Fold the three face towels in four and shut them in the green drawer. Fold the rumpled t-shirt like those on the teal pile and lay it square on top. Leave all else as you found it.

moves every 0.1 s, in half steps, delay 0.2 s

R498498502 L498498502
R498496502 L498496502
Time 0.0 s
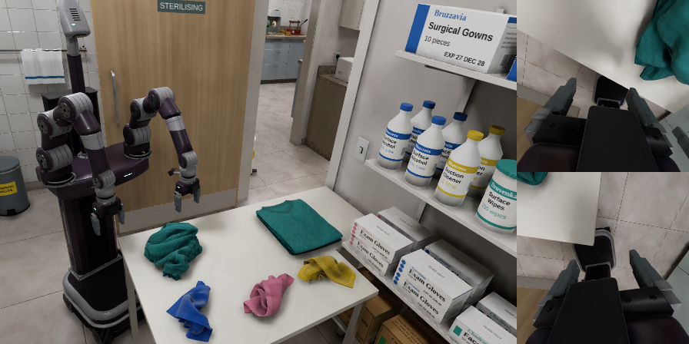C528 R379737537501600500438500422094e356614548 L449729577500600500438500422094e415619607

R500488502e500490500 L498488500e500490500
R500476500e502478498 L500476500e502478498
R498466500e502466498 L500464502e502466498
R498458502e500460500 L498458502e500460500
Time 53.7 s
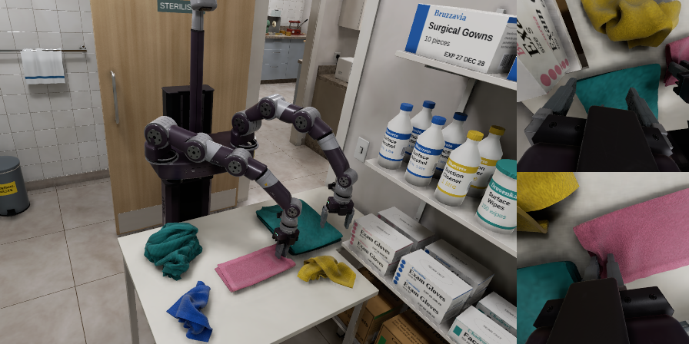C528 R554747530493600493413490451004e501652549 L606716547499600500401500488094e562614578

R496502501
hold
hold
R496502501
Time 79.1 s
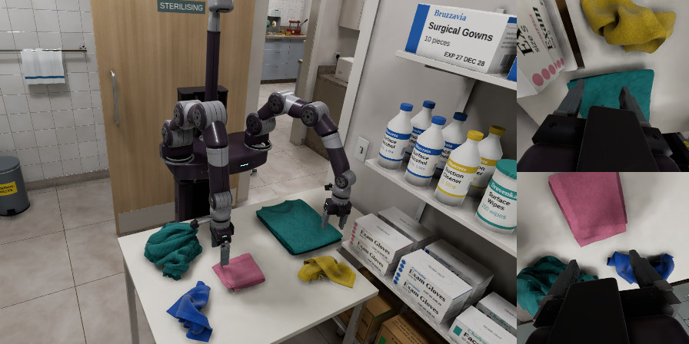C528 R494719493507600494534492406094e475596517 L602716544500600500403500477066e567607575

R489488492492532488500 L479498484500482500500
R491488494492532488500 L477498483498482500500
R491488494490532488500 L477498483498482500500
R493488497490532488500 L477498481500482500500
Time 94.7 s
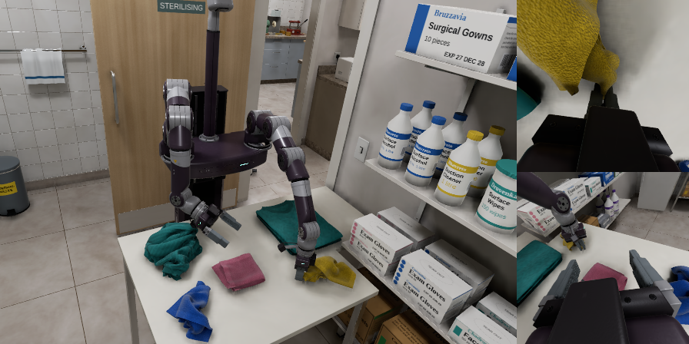C528 R505699496586541468465500406094e450609532 L571751505500600500478500403008e550645551

L508430501500506500500
L510412502502508500500
L508408501502508500500
L506408501500508500500
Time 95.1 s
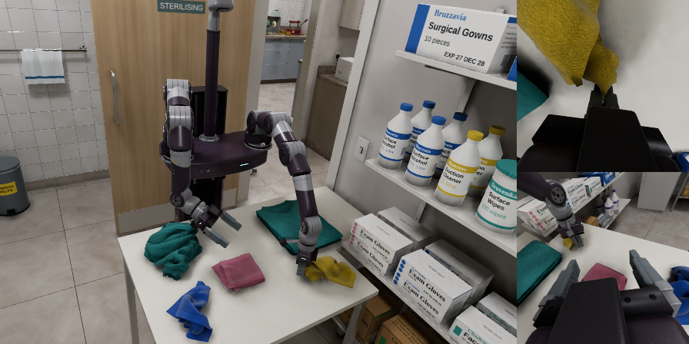C528 R505699496586541468465500406094e450609532 L572740505500600500474500403008e551633552

L504414501500512500500
L502416500498518498500
L500420500497524495500
L498422498497528495500
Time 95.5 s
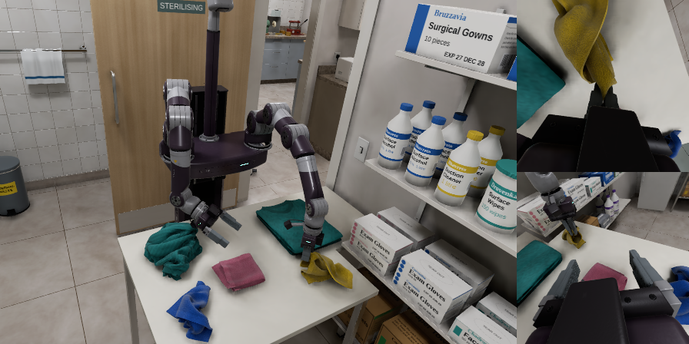C528 R505699496586541468465500406094e450609532 L574721505501600499467500406008e550618555

L498426498495530493500
L496426497495530493500
L496428497495530493500
L496432497495530493500
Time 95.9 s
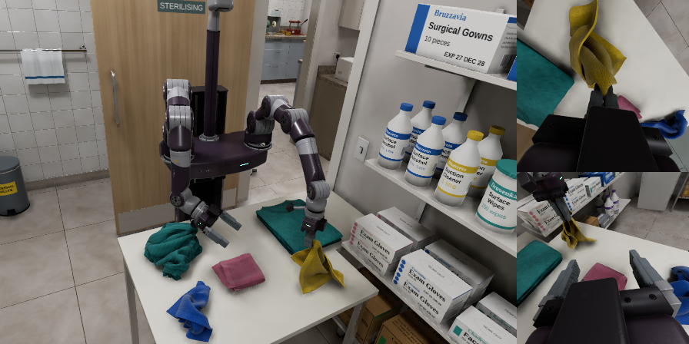C528 R505699496586541468465500406094e450609532 L573705505505600495448498415007e547605560

L494434497495530493500
L494434497495530493500
L494438497495528493500
L493440497495528493500
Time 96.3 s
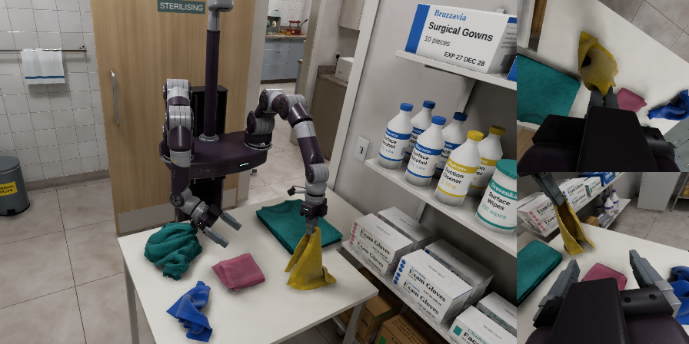C528 R505699496586541468465500406094e450609532 L573692504508599490432498427007e545597563

L493442497495528493500
L494444497496528491500
L496448497494528487500
L497448495493526484500
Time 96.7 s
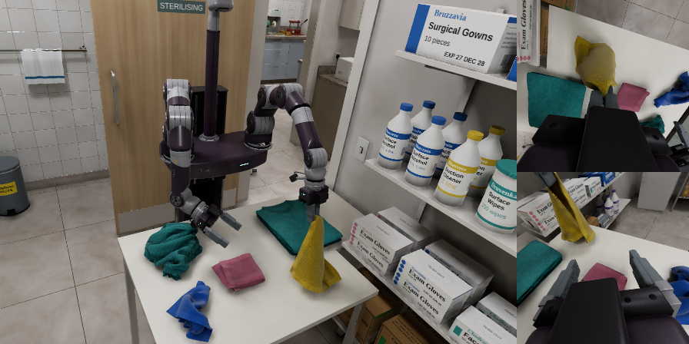C528 R505699496586541468465500406094e450609532 L571677502512598483416501445007e541587570

L496450497495524485500
L497452495495524483500
L497454495493524482500
L497456495493524482500
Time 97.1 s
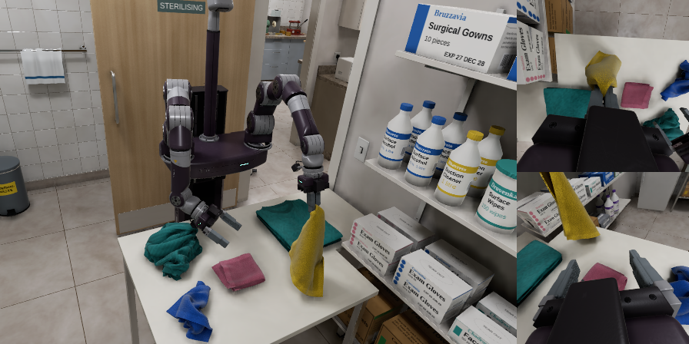C528 R505699496586541468465500406094e450609532 L570666501519595476408509463007e537582575

L494456497493526482500
L494456497493524482500
L494456497495524483500
L495456495493524482500
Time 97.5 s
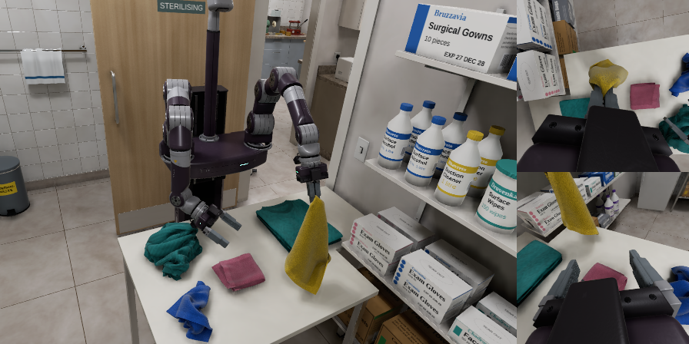C528 R505699496586541468465500406094e450609532 L570657500526591467404520480007e533577580

L495458495493524482500
L493456495493524482500
L493456495493526482500
L494458497495524485500
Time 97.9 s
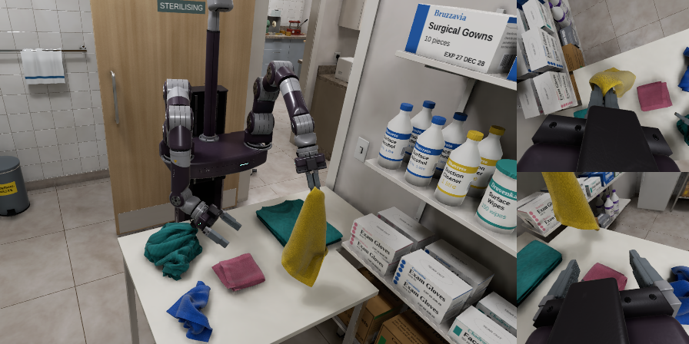C528 R505699496586541468465500406094e450609532 L568648498531585457405532496007e531573586

L496464497494518487500
L496474499496512489500
L498488500
L500494502
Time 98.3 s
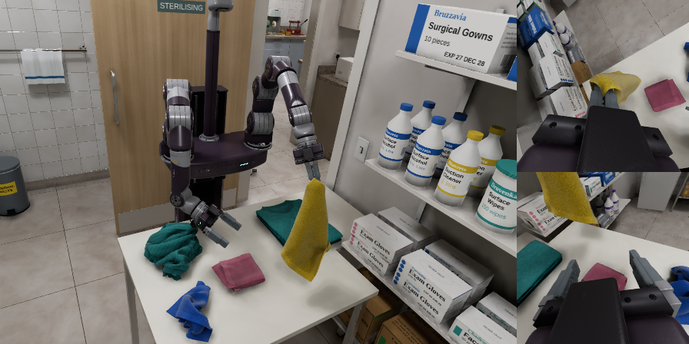C528 R505699496586541468465500406094e450609532 L567640497533579449410543509007e529571590

L500498502500502500500
hold
hold
hold
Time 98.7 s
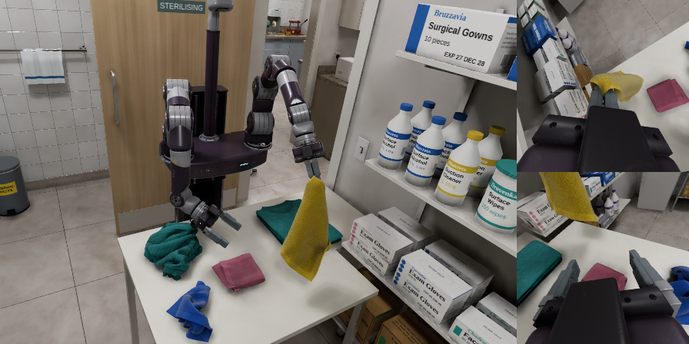C528 R505699496586541468465500406094e450609532 L567639497533579448411544511007e529571590

hold
hold
hold
hold
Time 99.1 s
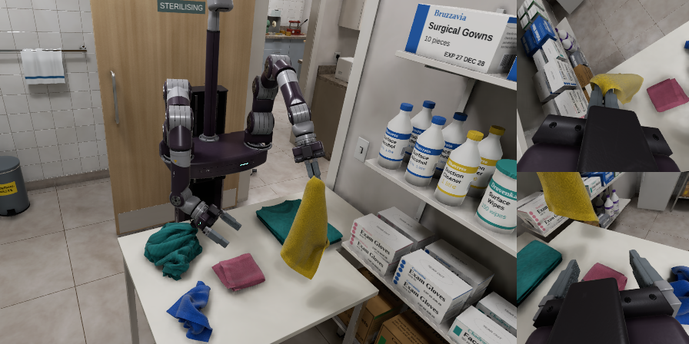C528 R505699496586541468465500406094e450609532 L567639497533579448411544511007e529571590

hold
hold
hold
hold
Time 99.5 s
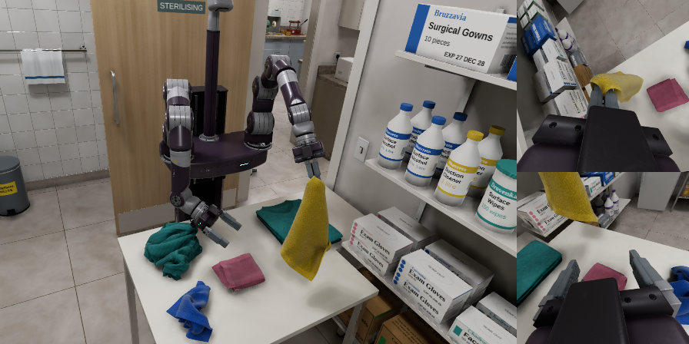C528 R505699496586541468465500406094e450609532 L567639497533579448411544510007e529571590

hold
hold
hold
hold
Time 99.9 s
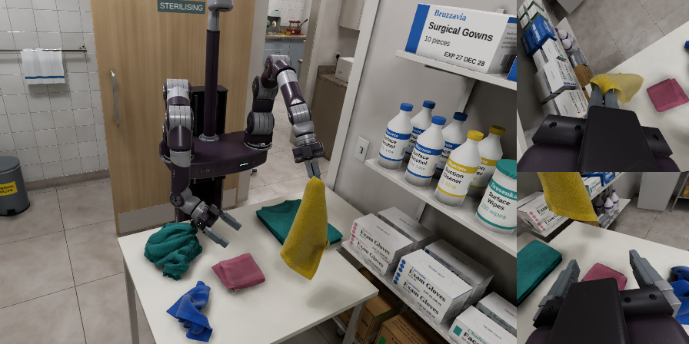C528 R505699496586541468465500406094e450609532 L567639497533579448411544510007e529571590

hold
hold
hold
hold
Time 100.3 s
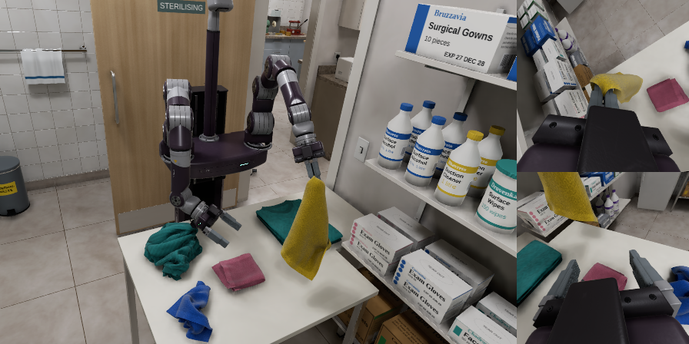C528 R505699496586541468465500406094e450609532 L567639497533579448411544510007e529571590

L499498504499496504500
L499498504499490506500
L500498502499484508500
L500500502498482512500
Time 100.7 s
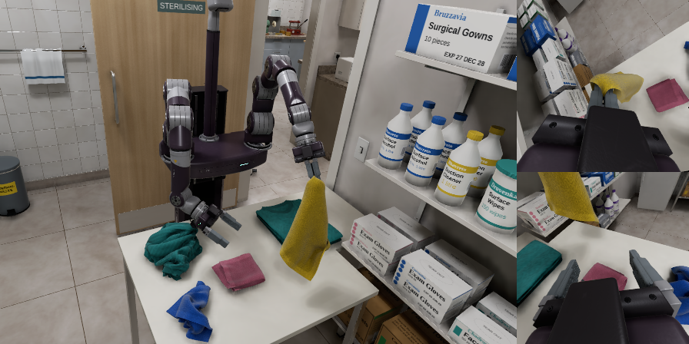C528 R505699496586541468465500406094e450609532 L567639497532579449410542508007e529571590

L500500502499480514500
L502500502499480514500
L500500502498480512500
L499500504498478512500
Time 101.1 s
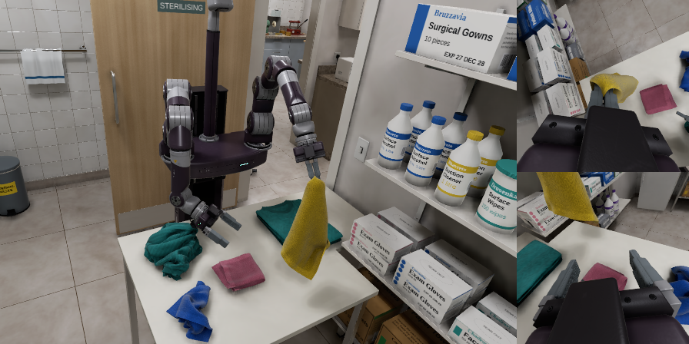C528 R505699496586541468465500406094e450609532 L567639497532582453406534495007e530572588

L500498502497478514500
L500498502499478514500
L500500502499480514500
L500500502497480514500
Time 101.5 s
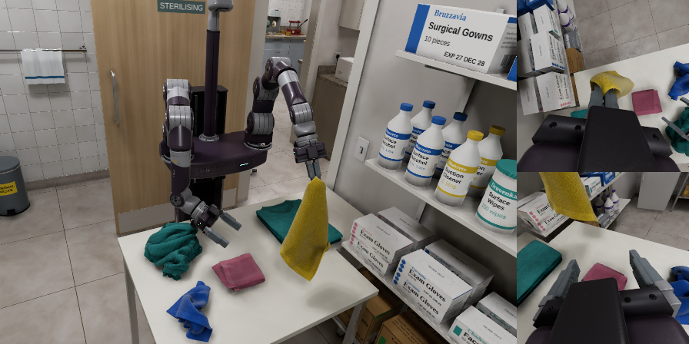C528 R505699496586541468465500406094e450609532 L567640497531585457405524479007e530572586

L501500504498478512500
L499500504498480512500
L498500502499480514500
L500500502499478514500
